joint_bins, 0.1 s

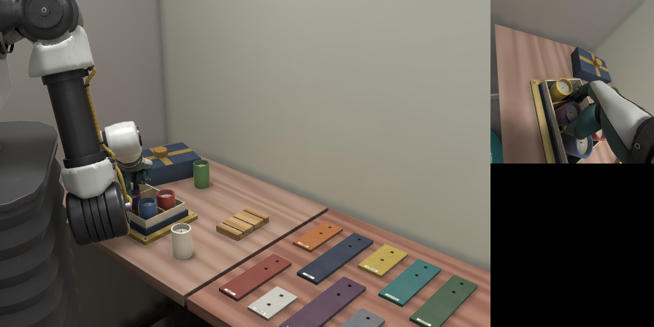R joints -23 9 119 -1 -59 14, 322 -277 67, 0 0 -100, 99 -14 0, 38, tips 14 19 124, 24 72 126, 6 73 125, -10 43 56, -22 41 51. Torso joints 436. Base. Camera -1008 -323 758, 89 -16 -42, -18 -98 0

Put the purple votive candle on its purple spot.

128 128 128 128 128 128 61 127 123 129 128 132 129 128 130 129 128 128 128 128 128 128 128 128 128 128
